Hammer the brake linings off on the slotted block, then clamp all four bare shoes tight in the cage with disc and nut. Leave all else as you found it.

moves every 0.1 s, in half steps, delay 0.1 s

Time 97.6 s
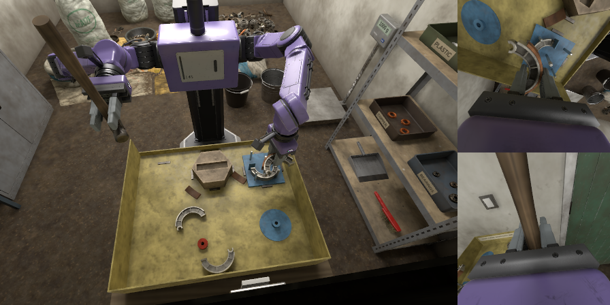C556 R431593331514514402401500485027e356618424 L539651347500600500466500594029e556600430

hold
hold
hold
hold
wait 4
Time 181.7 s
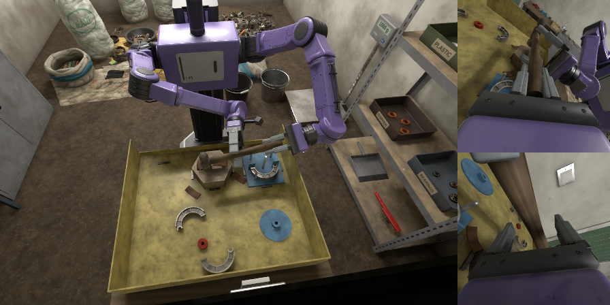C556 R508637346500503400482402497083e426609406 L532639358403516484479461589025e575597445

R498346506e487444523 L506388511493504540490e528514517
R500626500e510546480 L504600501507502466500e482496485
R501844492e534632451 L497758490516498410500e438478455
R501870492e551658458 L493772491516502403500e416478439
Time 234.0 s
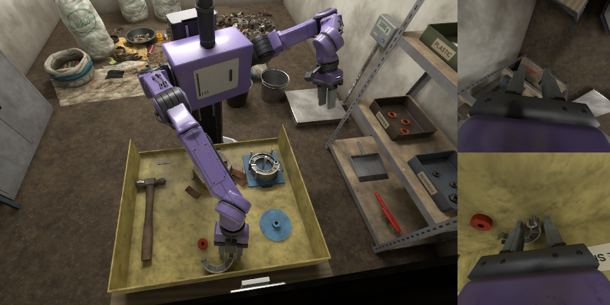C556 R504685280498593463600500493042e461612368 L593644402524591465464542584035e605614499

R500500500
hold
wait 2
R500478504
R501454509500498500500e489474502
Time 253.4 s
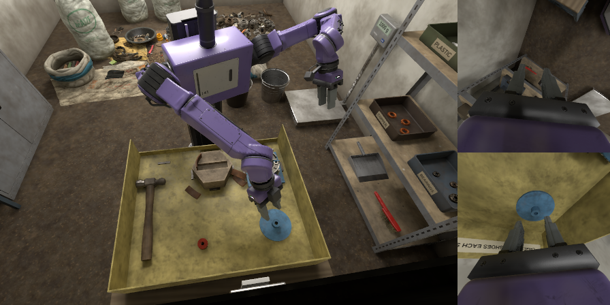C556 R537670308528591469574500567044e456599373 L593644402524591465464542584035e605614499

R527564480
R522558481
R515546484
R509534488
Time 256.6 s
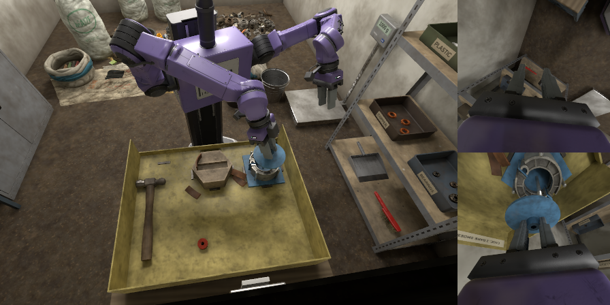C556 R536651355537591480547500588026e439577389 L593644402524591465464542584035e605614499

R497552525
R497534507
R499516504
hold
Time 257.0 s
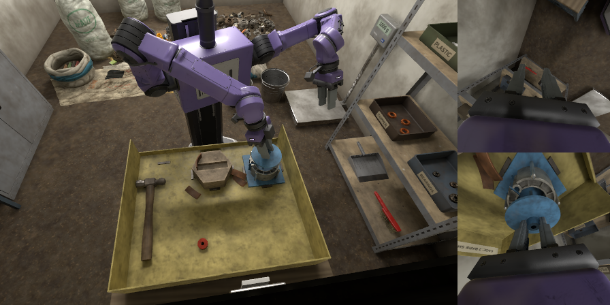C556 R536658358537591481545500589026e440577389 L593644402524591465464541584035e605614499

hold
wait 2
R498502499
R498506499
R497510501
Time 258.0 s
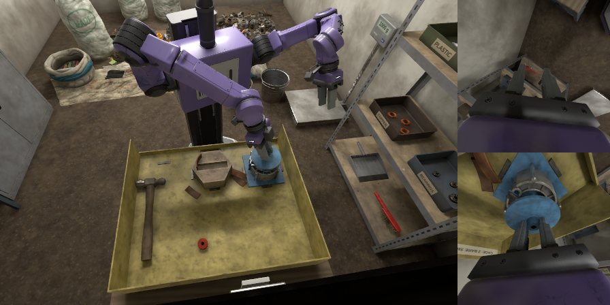C556 R536661358537591481545500589026e442577389 L593644402524591465464542584035e605614499

R499512502
R497512501
R498512499
R498510499e503506493
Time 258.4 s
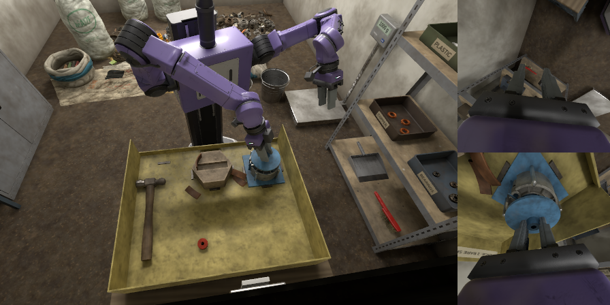C556 R536664358537591481545500589026e443577389 L593644402524591465464542584035e605614499

R500512500
R499510502
R499512502
R499510502
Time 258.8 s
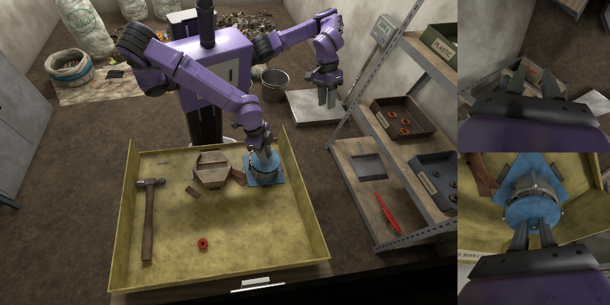C556 R536666358537591481545500589026e443578388 L593644402524591465464542584035e605614499

R499512502
R500512500
hold
hold
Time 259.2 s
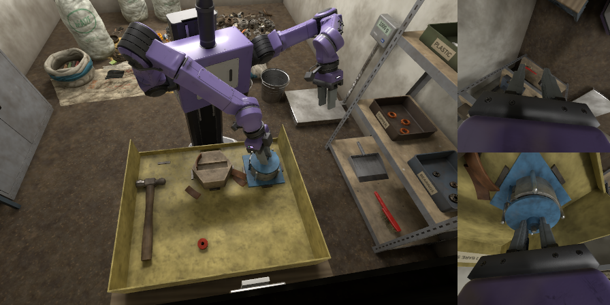C556 R536669358537591481545500589026e444579388 L593644402524591465464542584035e605614499

R497500501
hold
hold
R500502500500500500519
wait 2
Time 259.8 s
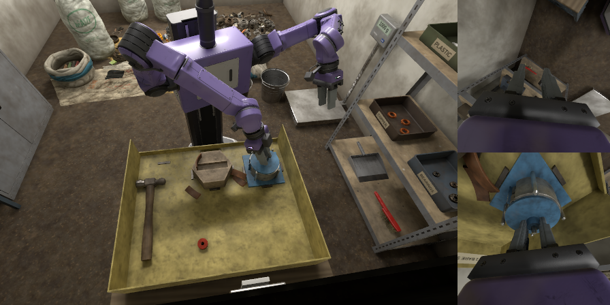C556 R536669358538591481546500589044e444579388 L593644402524591465464542584035e605614499

hold
R497496501
R492482505
R484460507
R481438510
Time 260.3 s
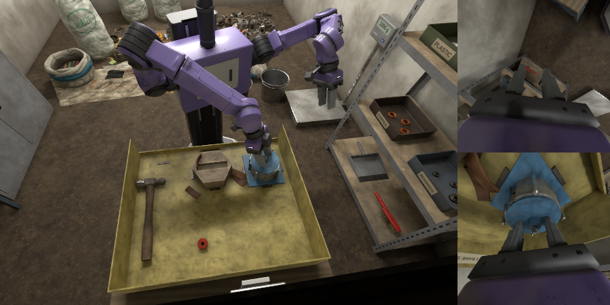C556 R535667358538591481545500589045e442578388 L593644402524591465464542584035e605614499

R478426502500502500500
R469430481499508502500
R455446455501516503500
R440478427501524503500e458500492
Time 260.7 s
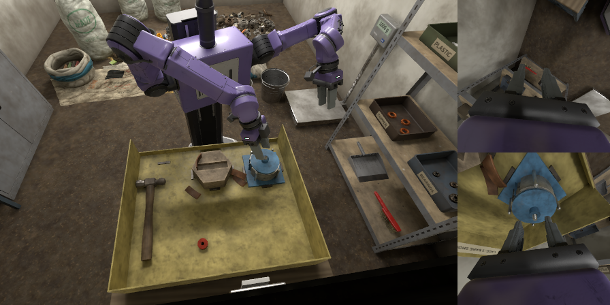C556 R531655357537591479548501588045e435575391 L593644402524591465464542584035e605614499

R427504412503528503500
R419522404501530503500
R417526403501532503500
R419526404500532500500
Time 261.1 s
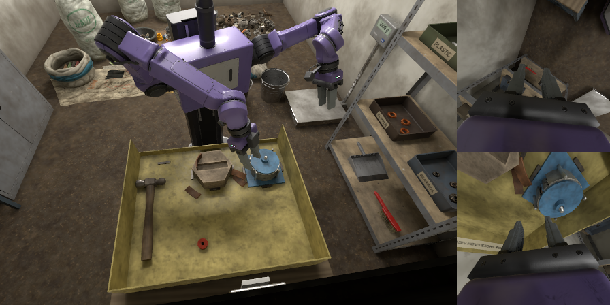C556 R516656340531592474563500577045e429576388 L593644402524591465464542584035e605614499

R419526404500532500500
R419526404500532500500
R417526403499532502497e484514481
R417524403497532501500e485516479
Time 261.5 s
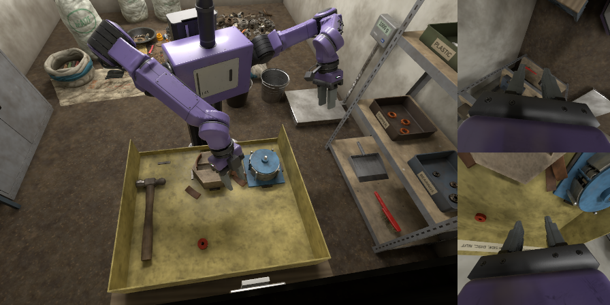C556 R504660326526592470576500565043e425578386 L593644402524591465464542584035e605614499

R419524404497532501500
R419524404498532499500
R421524405498532499500
R426524413496528499500
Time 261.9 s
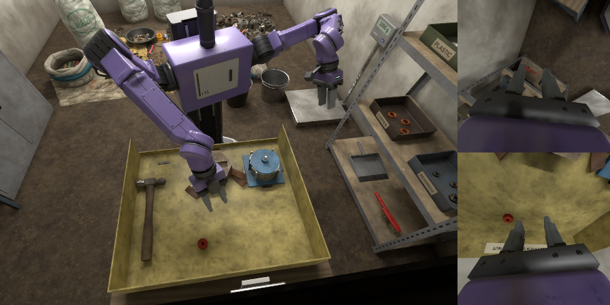C556 R490665309520591465587500550042e423581381 L593644402524591465464542584035e605614499

R438520427496524499500
R458514449496518499500
R473506470
R488502487
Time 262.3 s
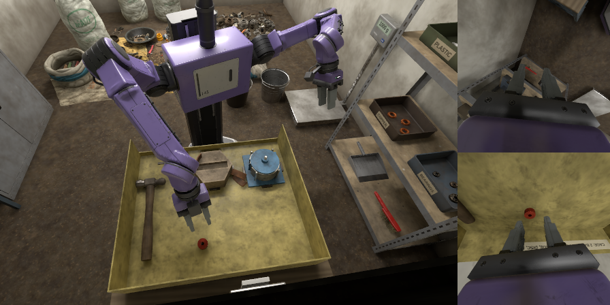C556 R479668297516591461593500537042e423584378 L593644402524591465464542584035e605614499

R495500496500502500500
hold
hold
R504516491
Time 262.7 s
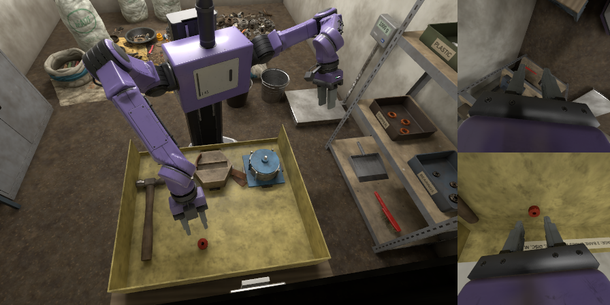C556 R478668296515591461593500536042e423584378 L593644402524591465464542584035e605614499

R507532483
R510552474e517532468
R512560470
R512562470
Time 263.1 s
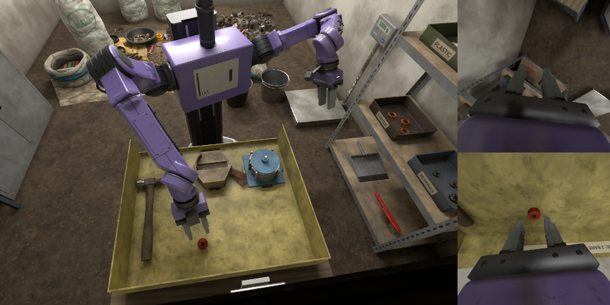C556 R480675292515591461593500536042e426589374 L593644402524591465464542584035e605614499

R510556474
R508544479
R505532487
R503518493
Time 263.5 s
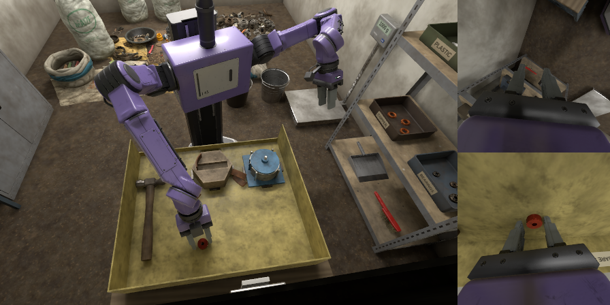C556 R481684288515591461593500536042e429594369 L593644402524591465464542584035e605614499

hold
hold
R500500500500500500460
hold
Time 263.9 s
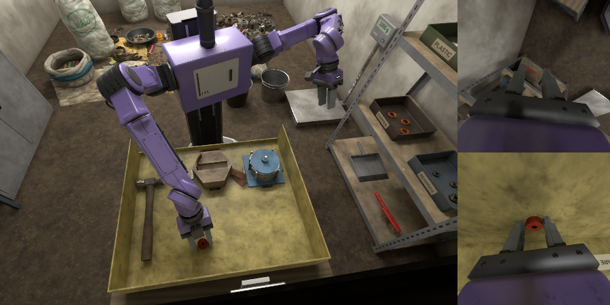C556 R482685288515591461593500536041e430595369 L593644402524591465464542584035e605614499

hold
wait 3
R499478504
R497456507
R500426517500498500500
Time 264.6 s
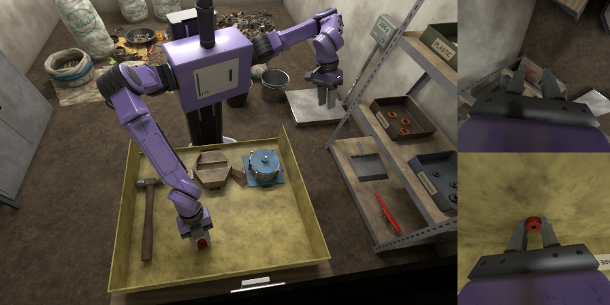C556 R481683288515591461593500536031e429593370 L593644402524591465464542584035e605614499

R506412528500496500500
R524414548501490503500e479460537
R544430569501482503500
R563450587503476503500
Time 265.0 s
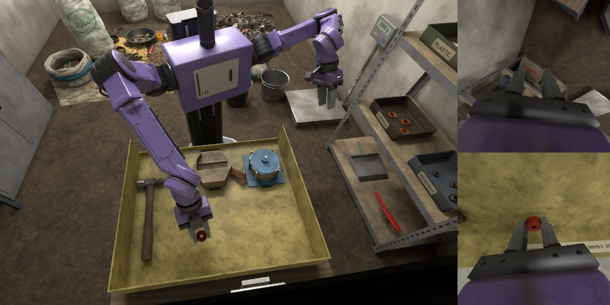C556 R484669294516591461592500539031e426586376 L593644402524591465464542584035e605614499

R574464596504472501500
R581472600504470501500
R583474601502468501500
R582476603502468501500e508480523
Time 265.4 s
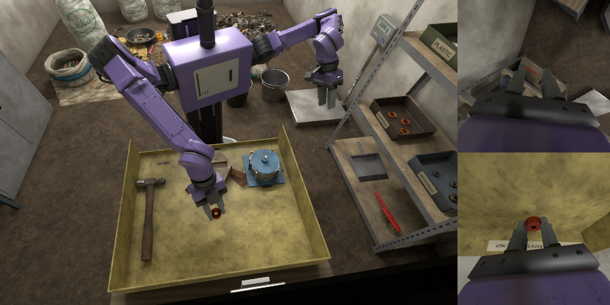C556 R496663310521592466584501554031e427581382 L593644402524591465464542584035e605614499

R580476602501470498500
R581476600501470498500
R581474600501470498500
R582474603501468498500
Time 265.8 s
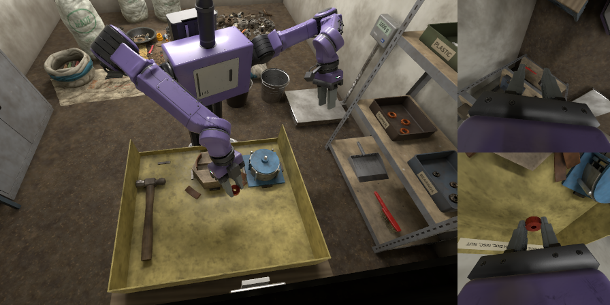C556 R511659328527591470573500569031e430578386 L593644402524591465464542584035e605614499

R580474602501468498500
R580476602501468498500e525494514
R579478600499470497500e528496511
R572492590499472497500e531500508
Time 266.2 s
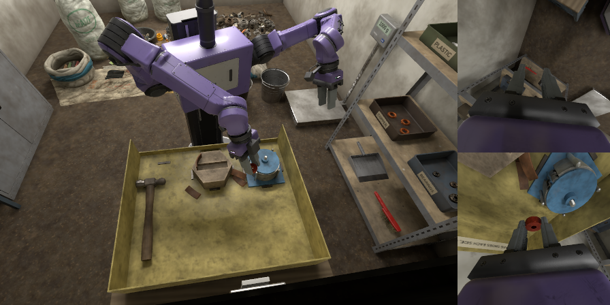C556 R525654345533591476558500581031e435576389 L593644402524591465464542584035e605614499

R561510575499478497500e533502504
R541530550501484498500
R521540528
R507532509
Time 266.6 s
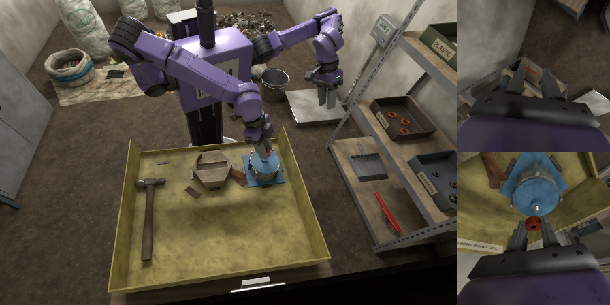C556 R536657358537591480547500588031e440577389 L593644402524591465464542584035e605614499

hold
R498504499
hold
hold
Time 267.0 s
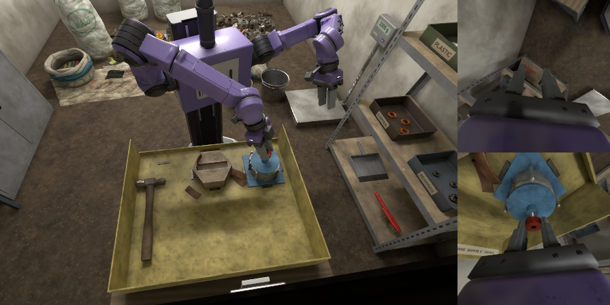C556 R536660358537591480547500588031e441577389 L593644402524591465464542584035e605614499

hold
R498504499
R498508499
R498512499
R500514500
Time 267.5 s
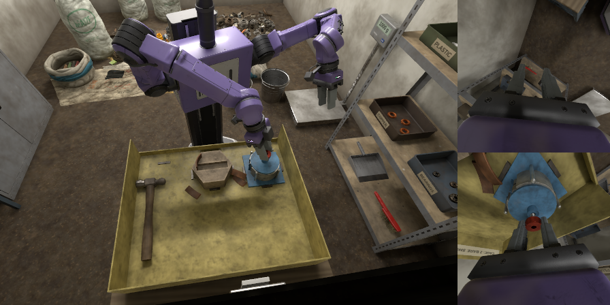C556 R536661358537591480547500588031e441577389 L593644402524591465464542584035e605614499

R500514500
R500514500
R500512500
hold
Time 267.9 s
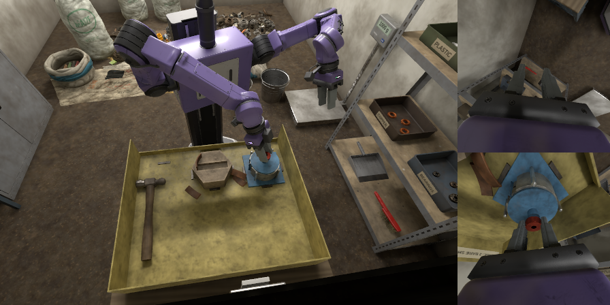C556 R536663358537591480547500588031e442578389 L593644402524591465464542584035e605614499

R498504499
R500500500
hold
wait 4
R498500499500500500514
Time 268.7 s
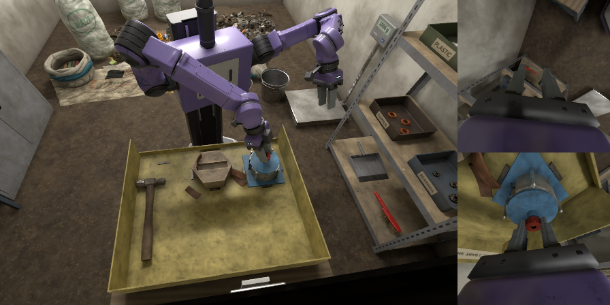C556 R536664358537591480547500588031e442578389 L593644402524591465464542584035e605614499

hold
hold
R500500500502500505500
R500502500507500516500
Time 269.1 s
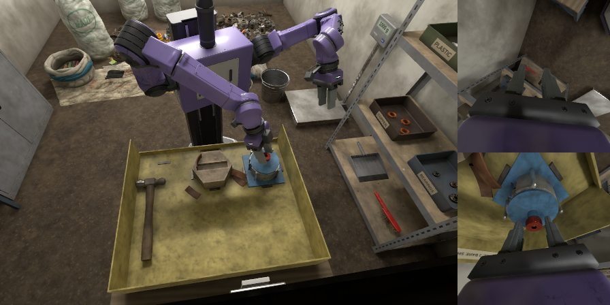C556 R535664358537591481547500588045e442578388 L593644402524591465464542584035e605614499

R500504500511500526500
R500504500516500532500
R500504500517500533500
R499504502519500535500
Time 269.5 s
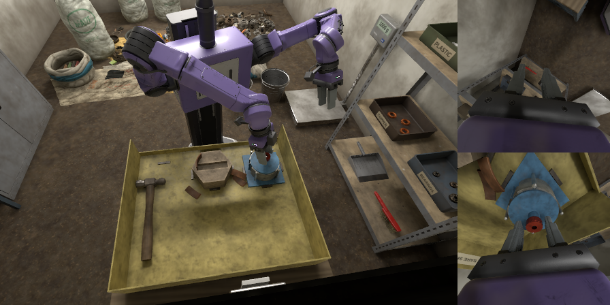C556 R535665358521597488547500588045e448582386 L593644402524591465464542584035e605614499

R499504502517500533500
R501502503516500532460
R500502500513528522460
R500502500508570512469
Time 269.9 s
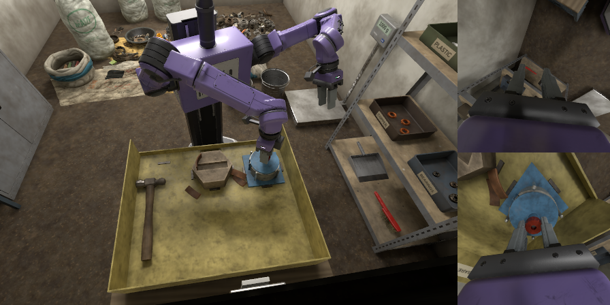C556 R535665358502600499550500587031e458587385 L593644402524591465464542584035e605614499

R500502500503608503500e527490534
R500502500500628500500
R500502500500632500500
R500502500500632500500
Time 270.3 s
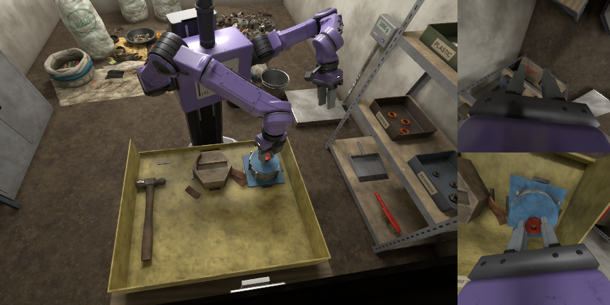C556 R535665358500600500597500525031e463585391 L593644402524591465464542584035e605614499

R500502500500632500500e522492537
R500502500500632500500e511498517
R502502501500578500500e495502492
R502502501500492500510
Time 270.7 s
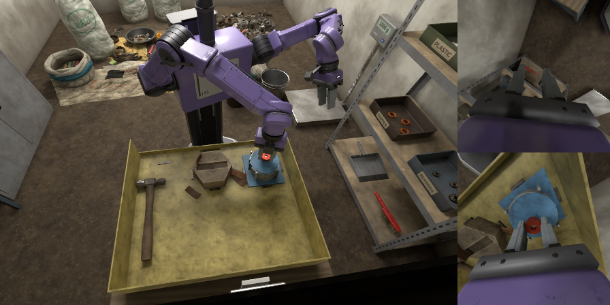C556 R535665358499600500593500463031e465584395 L593644402524591465464542584035e605614499

R502500501500414500500
R502500501500376500500
R502502501500366500500e471520448
R502502501500366500500
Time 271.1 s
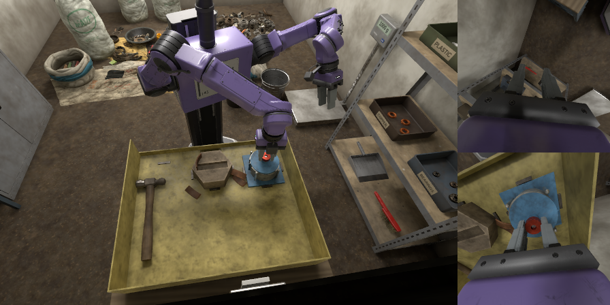C556 R535665358500600499598501520031e461586389 L593644402524591465464542584035e605614499

R502502501500366500500
R499500497500366500500
R498498499500366500500e476532452
R498498499500368500500
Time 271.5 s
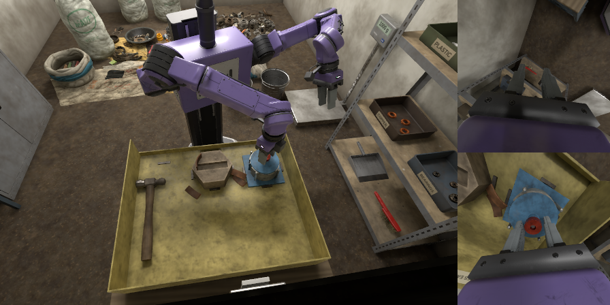C556 R535665358500600499553500585041e457590380 L593644402524591465464542584035e605614499

R500500500500368500500
R500500500500368500500
R500500500500368500500e487540463
R500500500500368500500
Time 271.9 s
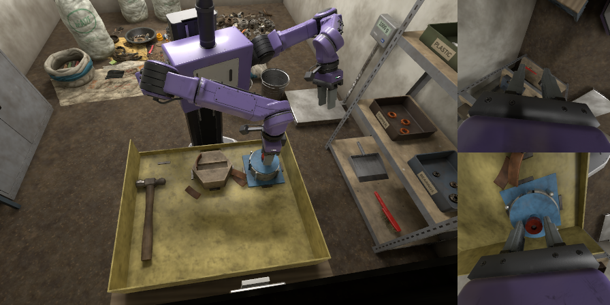C556 R535665358500600500475500597041e454596373 L593644402524591465464542584035e605614499

R500500500500370500500e489546463
R500500500500370500500
R500500500500368500500
R500500500500368500500e495546474
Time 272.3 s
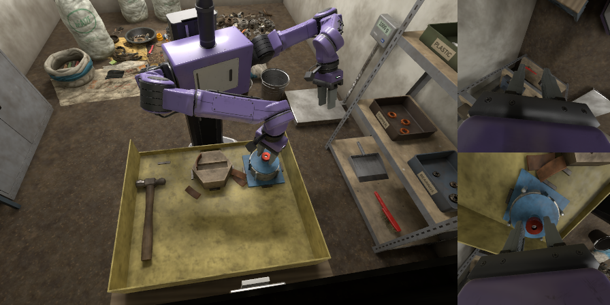C556 R535665358500600500414500550041e452604368 L593644402524591465464542584035e605614499

R500500500500424500500
R500500500500510500460
R500500500500586500500
R499500502500622500500e504460523
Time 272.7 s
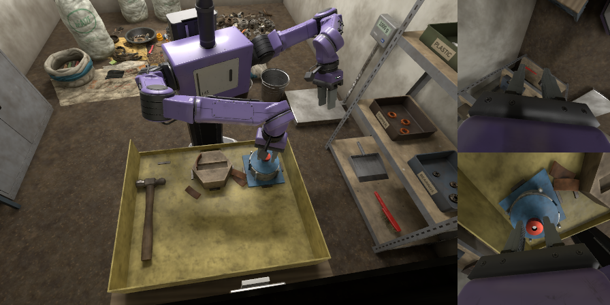C556 R535665358500600500407500538031e452605367 L593644402524591465464542584035e605614499

R500500500500632500500
R502500501500632500500
R502500501500632500500e511458532
R502500501500632500500
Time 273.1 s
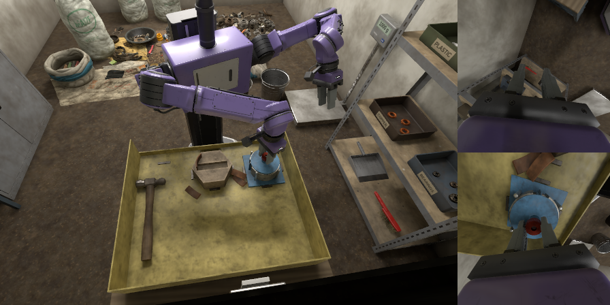C556 R535665358500600500462500593031e453598372 L593643402524591465464542584035e605614499

R502500501500632500500
R502500501500632500500e517464539
R503500499500632500500
R501500498500632500500
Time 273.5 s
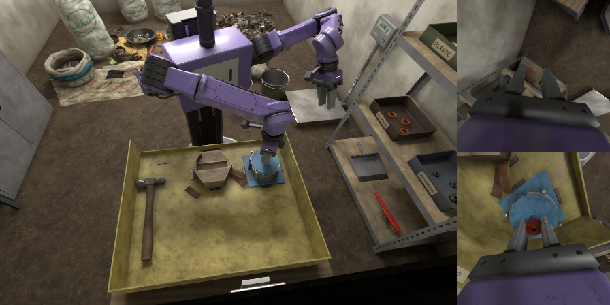C556 R535665358500600500540500592031e456591379 L593644402524591465464542584035e605614499

R501500498500634500500e522472543
R501500498500634500500
R501500498500632500500
R501500498499632502500
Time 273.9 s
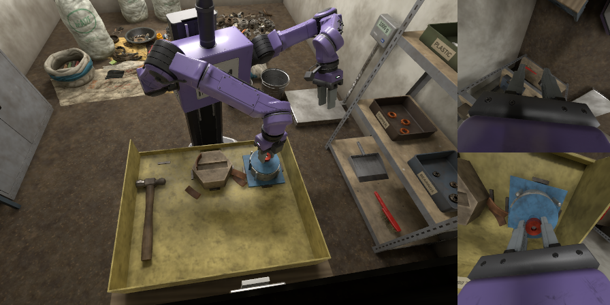C556 R535665358500600500594500535031e460587387 L593644402524591465464542584035e605614499

R501500498499632502500e528484545
R499500497500632500500
R499500497500576500500
R499500497499490502510
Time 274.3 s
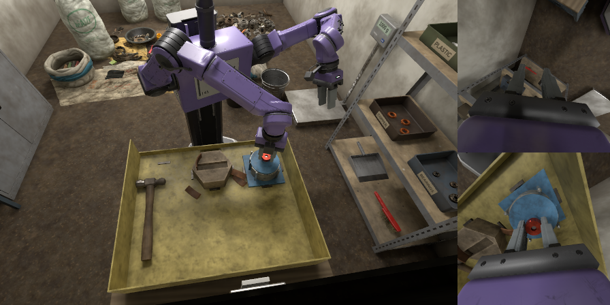C556 R536666358500600500593500462031e464584394 L593644403524591465464542584035e605614499

R499500497499414502500
R499500497500378500500
R498500499500368500500e470520450
R500498500500368500500
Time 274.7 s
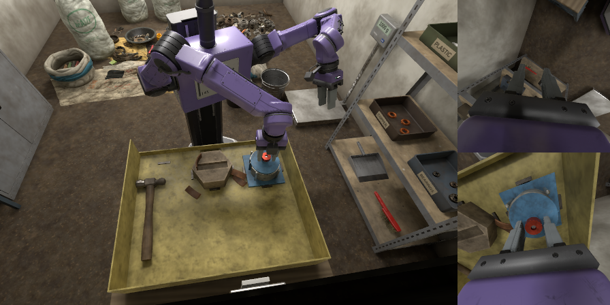C556 R535665358500600500598500521041e461586388 L593644402524591465464542584035e605614499

R500500500500368500500
R500500500500368500500
R500500500500368500500e477530455
R500500500500368500500
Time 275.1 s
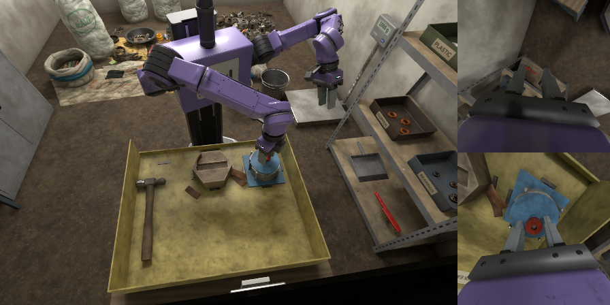C556 R535665358500600499553500585041e457591380 L593644402524591465464542584035e605614499

R500500500500368500500
R500500500500368500500e484538459
R500500500500368500500
R500500500500368500500
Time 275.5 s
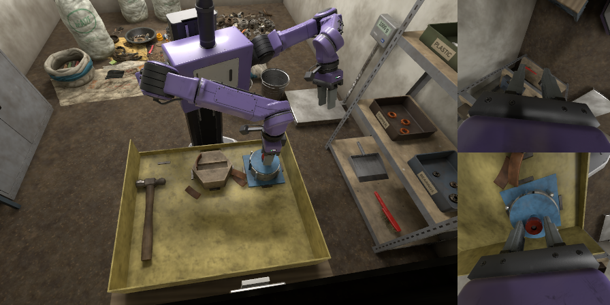C556 R535665358500600500475500597041e454597373 L593644402524591465464542584035e605614499

R500500500500368500500e489544468
R500500500500368500460
R500500500500370500500
R500500500500370500500e495544474
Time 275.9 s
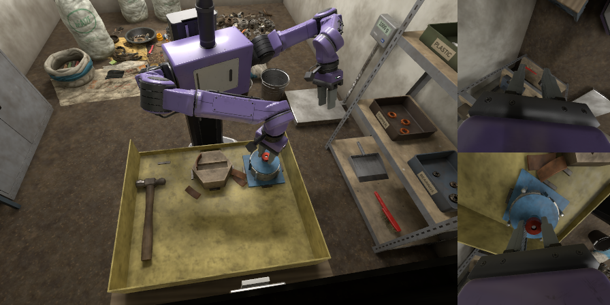C556 R535665358500600500413500550031e452604368 L593644402524591465464542584035e605614499

R500500500500396500500
R500500500500438500500
hold
hold
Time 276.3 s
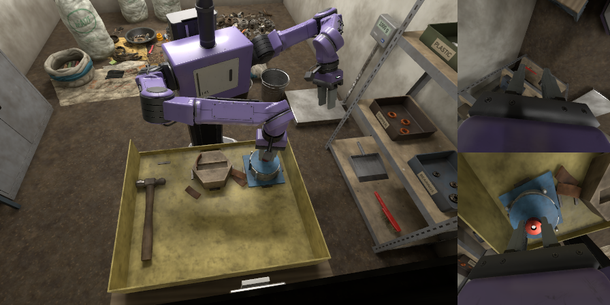C556 R535665358500600500400500506031e452609365 L593644402524591465464542584035e605614499

hold
R500500500500546500500
R500500500500590500500e501472515
R500500500500624500500
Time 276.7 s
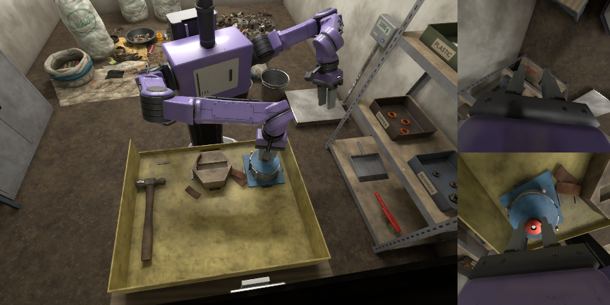C556 R535665358500600500404500527031e452607366 L593644402524591465464542584035e605614499

R500500500500630500500
R500500500500632500500e506458528
R500502500500632500500
R500502500500632500500
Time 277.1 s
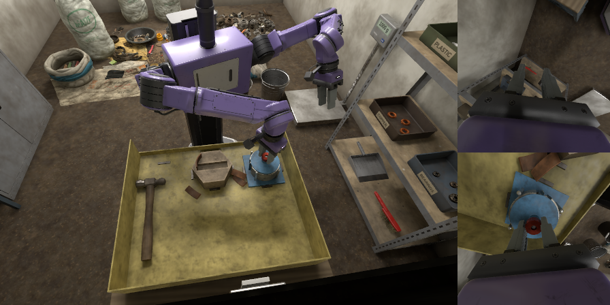C556 R535665358500600500452500588031e453599371 L593644402524591465464542584035e605614499

R500502500500632500500e512460535
R500502500500632500500
R500502500500632500500
R500502500500632500500e519468540
